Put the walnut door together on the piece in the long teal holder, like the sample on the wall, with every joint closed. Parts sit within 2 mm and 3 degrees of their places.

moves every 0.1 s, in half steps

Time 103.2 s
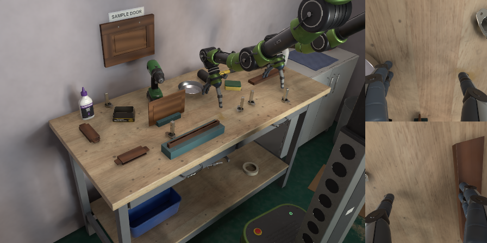C536 R640732670500600500449500586126t500425646i512574647m488574647e672646615 L545732614500600500551500414126t500575645i512426647m488426647e577646559

R503498497 L503498497
R496488504500504503500 L493486507501500501500
R484474515500508508500 L477466522506498503500
R468452534498514518500 L453438543513498507500
R457432548497520525500 L434414559517496512500
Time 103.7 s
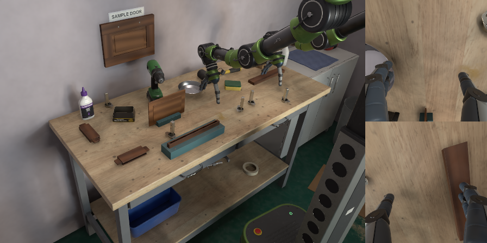C536 R637729673496600500453498588126t500425646i512574647m488574647e672644617 L541728618499600503551503414126t500575645i512426647m488426647e575643560

R450418557497526531500 L420398567521496513500
R446410559495528535500 L413388565522494514500
R446408556495530538500 L407384560525494517500
R446406553494530542500 L405384551528492517500
R446410545492532547500 L398386538534490520500
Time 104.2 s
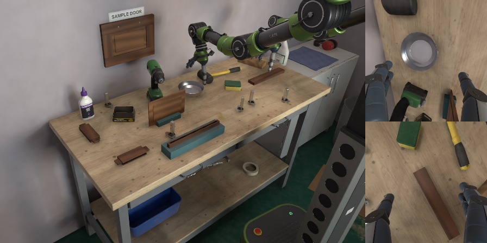C536 R623709687468595500475492597126t500425646i512574647m488574647e673635626 L520703633486597521554525420126t500575645i512426647m488426647e568636564

R444416537489536555500 L389392524538488522500
R445430518484536561500 L387402496545484520500
R449446494478536563500 L389416463552480516500
R457466467474532562500 L402434420556476506500
R467482446471528556500 L422452383559474498500
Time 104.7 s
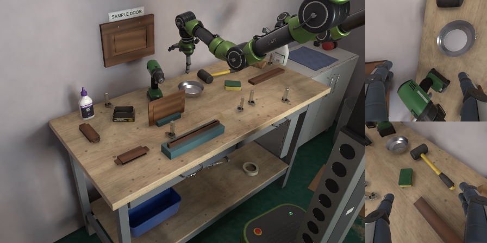C536 R611696688432573501503501600126t500425646i512574647m488574647e680639626 L496684629471582550559556442126t500575645i512426647m488426647e563642553

R471494436473520549500 L448470355557474489500
R475502435477514542500 L469488340555472485500
R475506440483512534500 L488502336553470479500
R475510446490510527500 L501514335551466478500
R472510449497508523500 L513522336551462475500
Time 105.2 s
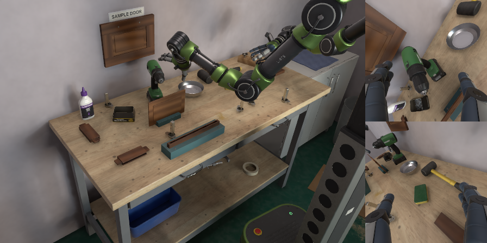C536 R605697676415553500511517598126t500425646i512574647m488574647e684651615 L490682596466561571575563482126t500575645i512426647m488426647e569660525

R469510452501508521500 L526530338551458472500
R464508451507506518500 L536536342554452470500
R460506450511506517500 L544542345556446465500
R457504450517504514500 L551548349558440460500
R457502450520504514500 L557550352560434455500
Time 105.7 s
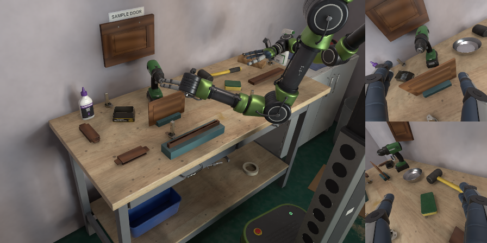C536 R597698667410543506513513598126t500425646i512574647m488574647e685658604 L497689566452544576585544529126t500575645i512426647m488426647e593671505

R460502456521502513500 L557548366557434455500
R464500460520502512500 L551542386549438461500
R474500470515500507500 L541534413539450471500
R483500477510500504500 L530524437527464479500
R492498486506500503500 L519514462517478486500
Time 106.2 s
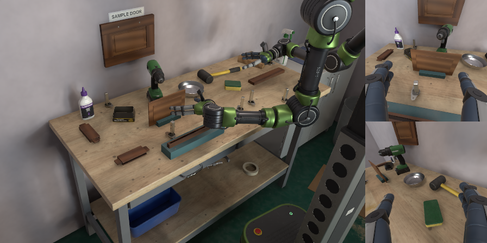C536 R589698659407535512513501599126t500425646i512574647m488574647e685662596 L506697542432534565570503572126t500575645i512426647m488426647e617673503

L510506482
R499498496
hold
R501498499
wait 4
R503498497 L503498497
R503496497
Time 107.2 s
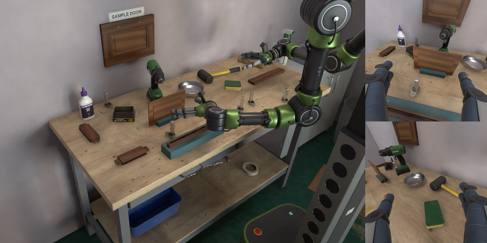C536 R589698658407534513514500599126t500425646i512574647m488574647e685663595 L507698540431535563568500574126t500575645i512426647m488426647e619672503

hold
L503498497
hold
hold
R506496500 L500496500
R518484502500502503500 L489482511500506500500
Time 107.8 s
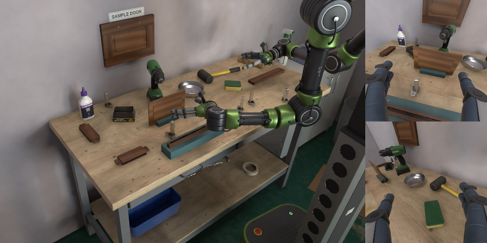C536 R589698658407534513514500599126t500425646i512574647m488574647e685663595 L507698540431535563568500574126t500575645i512426647m488426647e619672503

R535466508500504508500 L473466527499512499500
R556444512498506513500 L451442545497518497500
R573426515498508516500 L438426557494522494500
R585416515500510517500 L430414566493526493500
R589412514503512517500 L430408568492524491500
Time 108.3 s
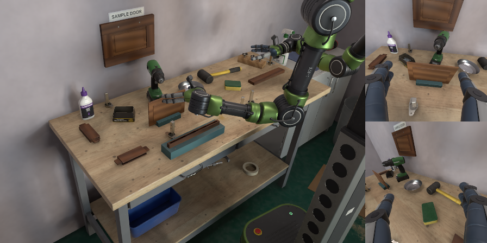C536 R602684661405526518519503598126t500425646i512574647m488574647e692666590 L496685551442539571578500563126t500575645i512426647m488426647e603672502

R592410514503512517500 L431406570489522491500
R593408512504512516500 L433404571487518490500
R595408511505512514500 L435402571486516491500
R593408507507512513500 L438402569485514490500
R585416507507512513500 L447410560485510493500
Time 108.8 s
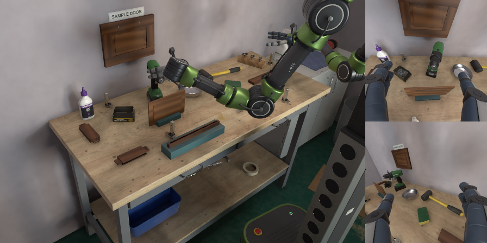C536 R622665664405516527528501596126t500425646i512574647m488574647e699669583 L481665567455550574585500553126t500575645i512426647m488426647e576666506

R573430504507512510500 L457422550487506493500
R555448502506508509500 L470440538490502496500
R538464499504506504500 L480456525493502496500
R521480499 L491474514
R511490500501502501500
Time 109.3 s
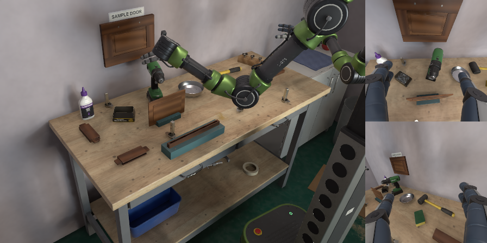C536 R631656665406511533533500594126t500425646i512574647m488574647e702670580 L476655573458556571586500551126t500575645i512426647m488426647e562659510

hold
hold
hold
B500502500
B499506499
B497513498
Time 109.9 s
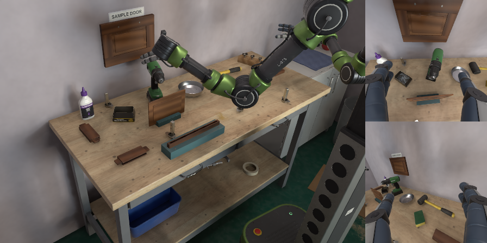C536 R631656665406510533533500594126t500425646i512574647m488574647e702670580 L475655573458556571586500551126t500575645i512426647m488426647e561659510

B495520498
B494527497
B493534496
B492540495
B491545495
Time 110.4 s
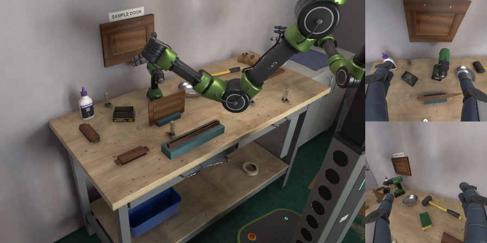C536 R623656656407510534534500594126t500425646i512574647m488574647e691670569 L466655567459556572587500550126t500575645i512426647m488426647e549659501

B490550494
R500498497 B488555493
B488559492
B487562492
B487565492
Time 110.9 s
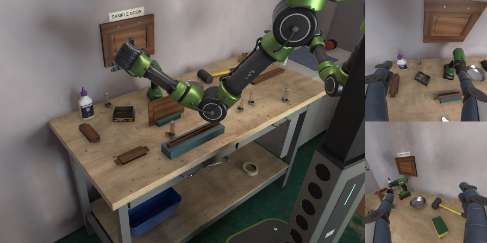C536 R603655636408510537537500593126t500425646i512574647m488574647e670670548 L444655551461556573588500547126t500575645i512426647m488426647e527659484

B486567492
B486568492
B486568492
B486568492
B486567492
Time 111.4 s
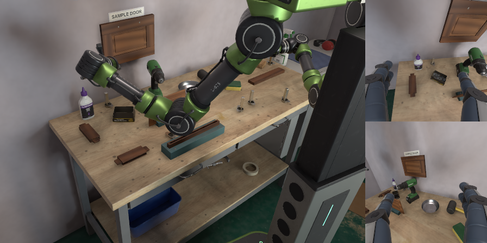C536 R581655616409510539539499592126t500425646i512574647m488574647e644670524 L420655535463556574589500545126t500575645i512426647m488426647e499659464

B487565492
B487562493
B488558493
B489554493
B490550494
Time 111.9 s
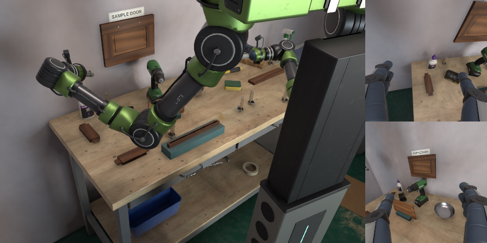C536 R557655594410510542542499591126t500425646i512574647m488574647e620670503 L394655518465556575591500542126t500575645i512426647m488426647e474659448

B490545495
B492539495
B493533496
B494526497
B496519497
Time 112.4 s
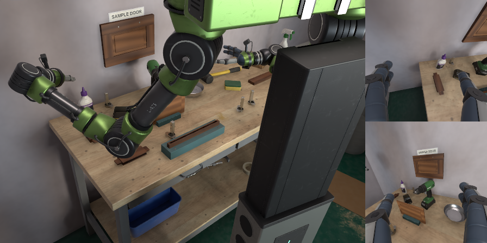C536 R543655583410510543543499590126t500425646i512574647m488574647e606670491 L379655509466556576591500541126t500575645i512426647m488426647e458659437

B498512498
B499506499
hold
hold
hold
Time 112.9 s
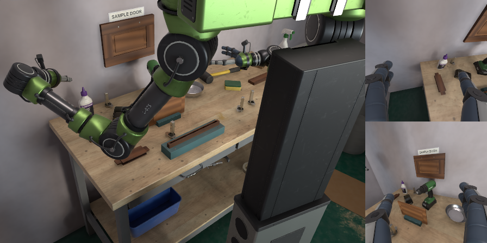C536 R542656581411510544544500590126t500425646i512574647m488574647e603670489 L377655508467556576591500540126t500575645i512426647m488426647e455659436

hold
hold
R501500498 L501500498
R503508500e500510503 L503508500e499510502
R503522500e500522503 L504520501e499522502
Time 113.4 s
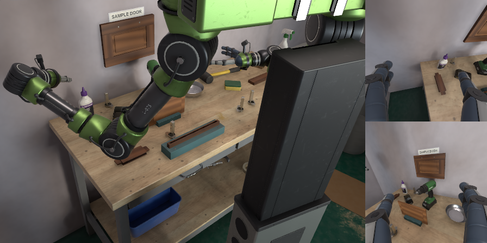C536 R542656581411510544544499590126t500425646i512574647m488574647e603670489 L377655508467556576591500540126t500575645i512426647m488426647e455659436

R504536498e500538503 L504536498e499538502
R504550498e500548500 L504548498e500548500
R504560498e500552500 L503560497e503554500
R501562498e500552500 L501562498e503554500
R501558498e500552500 L501556498e502552501
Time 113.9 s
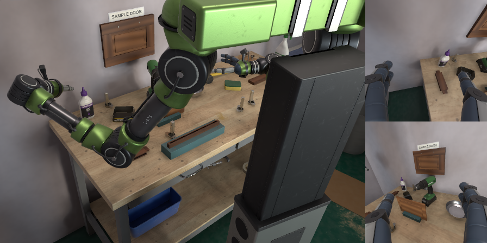C536 R542667581411510544544500590126t500425646i512574647m488574647e603680488 L377666508467556576591500540126t500575645i512426647m488426647e456669436

R501554498e499552502 L503552500e499552502
R504552498e500552503 L504550498e499552502
R504550498e500552503 L504548498e499552502
R504550498e500552503 L503548497e499552502
R501550498e500552503 L501550498e499552502
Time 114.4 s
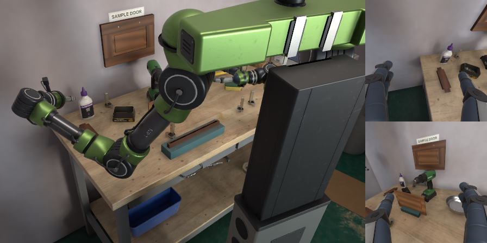C536 R542678581411510544544500590126t500425646i512574647m488574647e603691488 L377678508467556576591500540126t500575645i512426647m488426647e456680436

R501550498e500552503 L501550498e499552502
R501550498e500552503 L503550500e499552502
R503552500e500552503 L503552500e499552502
R503550500e500552503 L504550498e499552502
R503550500e500552503 L503550497e499552502
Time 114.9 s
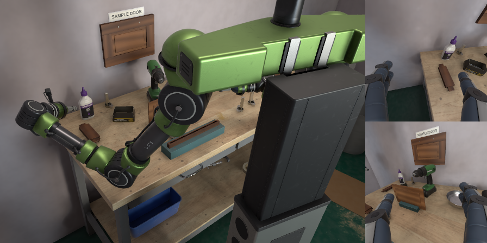C536 R542689581411510544544500590126t500425646i512574647m488574647e603702488 L377689508467556576591500540126t500575645i512426647m488426647e456691436

R503550497e499552502 L503548497e499552502
R503550497e499552502 L501548498e499552502
R503542497e500552503 L503540500e496550502
R503530500e499542504 L503528500e495540503
Re499526504 L503514500
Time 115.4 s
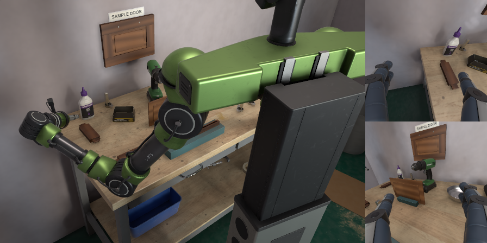C536 R542699581411510544544499590126t500425646i512574647m488574647e603713488 L377699508467556576591500540126t500575645i512426647m488426647e455702436

R503506500
hold
hold
L505508519488500493500t500496500i500504500m500504500
R501500498 L509518546473500483500t500488500i500512500m500512500
